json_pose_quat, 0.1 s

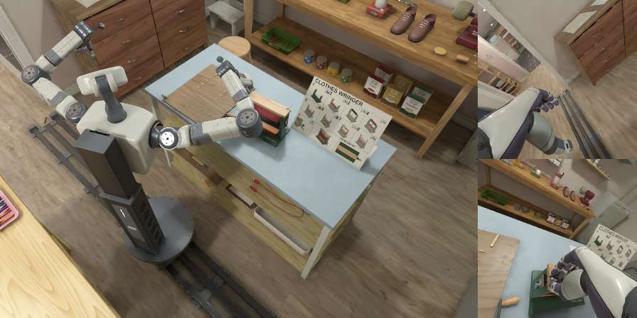R 534 -400 1073, 8 7 -99, 70 -72 0, 10, tips 15 35 125, 21 60 126, 4 61 126, -12 60 121, -27 63 109. L 525 475 1116, -1 2 -100, -47 -88 -1, 74, tips 15 -2 124, 21 -91 125, 4 -91 125, -12 -91 122, -28 -93 108. Base. Camera -733 -769 2293, 56 17 -81, 29 -96 0
{"right": {"position": [0.534, -0.400, 1.073], "rotation": [0.019, -0.925, -0.377, -0.050], "gripper": 0.010, "thumb": [0.015, 0.035, 0.125], "index": [0.021, 0.060, 0.126], "middle": [0.004, 0.061, 0.126], "ring": [-0.012, 0.060, 0.121], "little": [-0.027, 0.063, 0.109]}, "left": {"position": [0.525, 0.475, 1.116], "rotation": [0.009, -0.969, 0.245, 0.006], "gripper": 0.074, "thumb": [0.015, -0.002, 0.124], "index": [0.021, -0.091, 0.125], "middle": [0.004, -0.091, 0.125], "ring": [-0.012, -0.091, 0.122], "little": [-0.028, -0.093, 0.108]}, "base": [0.000, 0.000, 0.000]}

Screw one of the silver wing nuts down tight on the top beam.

{"right": {"position": [0.536, -0.401, 1.073], "rotation": [0.014, -0.957, -0.286, -0.052], "gripper": 0.000, "thumb": [0.016, 0.048, 0.120], "index": [0.020, 0.054, 0.123], "middle": [0.004, 0.057, 0.124], "ring": [-0.012, 0.056, 0.121], "little": [-0.027, 0.058, 0.109]}, "left": {"position": [0.525, 0.475, 1.115], "ring": [-0.012, -0.091, 0.121]}}
